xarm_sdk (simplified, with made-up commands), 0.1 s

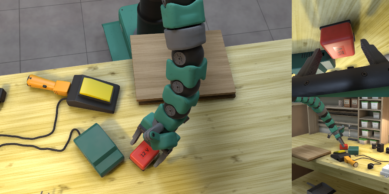R 730 -261 43, 24 -43 -87, 86 52 -2, 86. Camera 952 -366 973, -39 15 -91, 27 96 4
arm.set_servo_cartesian([730.0, -260.6, 43.2, -178.9, 29.4, 121.6])
arm.set_gripper_position(665)

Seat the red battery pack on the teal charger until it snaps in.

arm.set_servo_cartesian([732.4, -262.7, 29.6, -179.5, 29.9, 121.6])
